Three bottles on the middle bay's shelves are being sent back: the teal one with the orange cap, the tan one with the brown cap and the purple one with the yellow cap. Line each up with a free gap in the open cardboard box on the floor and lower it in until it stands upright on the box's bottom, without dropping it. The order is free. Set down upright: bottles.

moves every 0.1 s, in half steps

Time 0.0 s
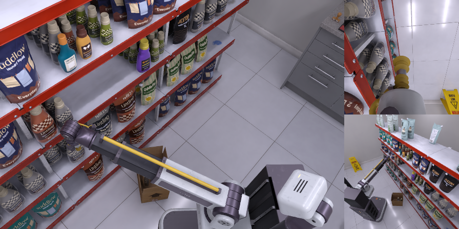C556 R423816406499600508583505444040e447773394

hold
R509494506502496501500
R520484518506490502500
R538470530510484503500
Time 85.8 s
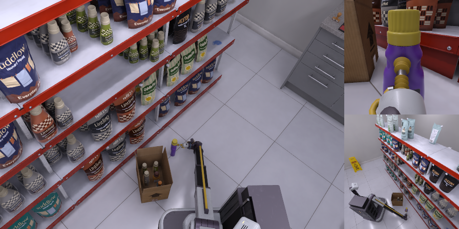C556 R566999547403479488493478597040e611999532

hold
hold
hold
R510498501
R531498502
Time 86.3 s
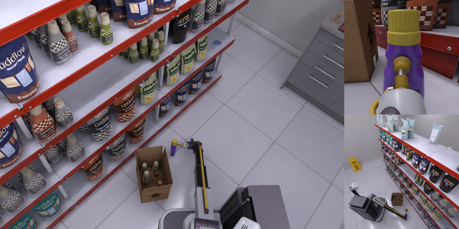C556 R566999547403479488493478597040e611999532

R540494504497502495500
R536488503495504488500
R524480502490506481500
R512474501486508476500
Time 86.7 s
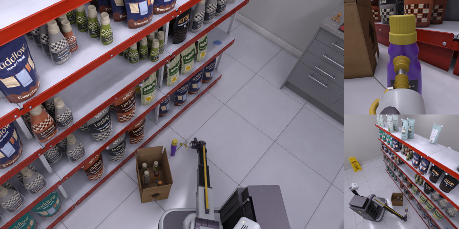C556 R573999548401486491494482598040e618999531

R504470499483508471500
R502466499482508466500
R502466501482510466500
R502466501482510466500
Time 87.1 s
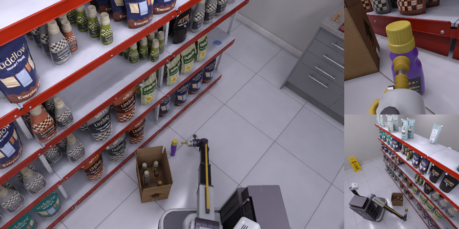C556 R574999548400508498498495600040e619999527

R502466501482510466500
R502464501482510466500
R500466500482510466500
R498466499481510468500
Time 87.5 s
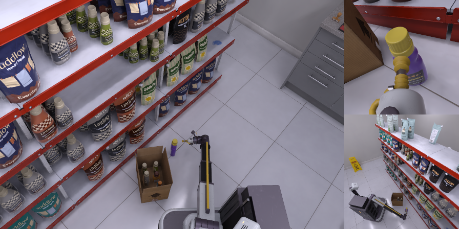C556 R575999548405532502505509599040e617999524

R496468499481510468500
R492468500482510466500
R488470499482510466500
R484470498482510466500
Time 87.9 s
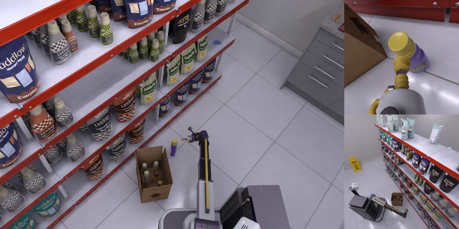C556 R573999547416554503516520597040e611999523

R480472499482510466500
R478472498482510466500
R480474499481510468500
R480474497483508471500
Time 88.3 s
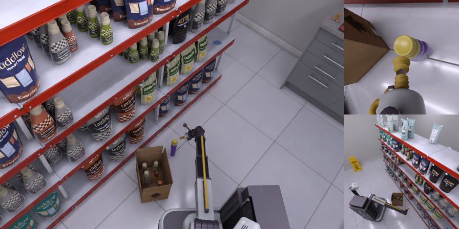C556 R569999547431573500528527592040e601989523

R484478500486508474500
R488484499490506481500
R494492500495504488500
R496496499497500495500
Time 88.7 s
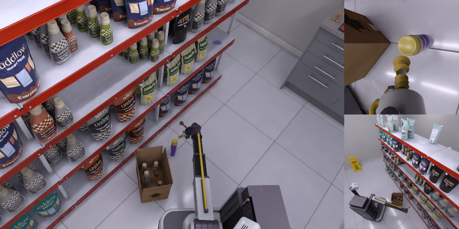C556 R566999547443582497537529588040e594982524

hold
hold
R498502499500500494500
R496506501502500486500
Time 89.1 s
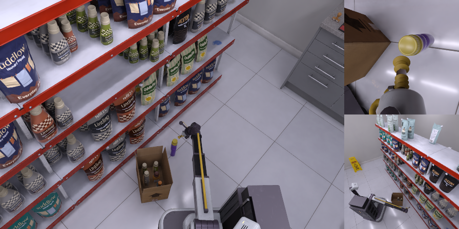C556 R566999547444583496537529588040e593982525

R492512500502500478500
R490516499503500472500
R488518499503500466500
R487520501503500464500
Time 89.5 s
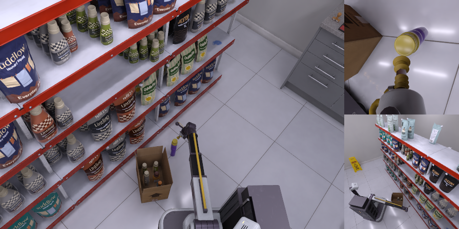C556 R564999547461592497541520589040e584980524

R487520501503500464500
R487520501503500464500
R487518501503500464500
R489516501502500468460
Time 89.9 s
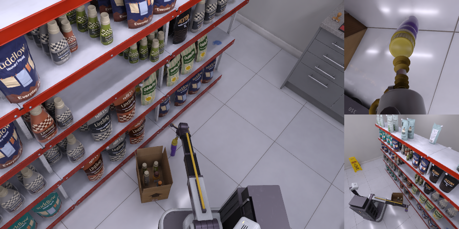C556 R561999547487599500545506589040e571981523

R492520500502500476500
R494524498500500484500
R496528499500500492500
R498528499
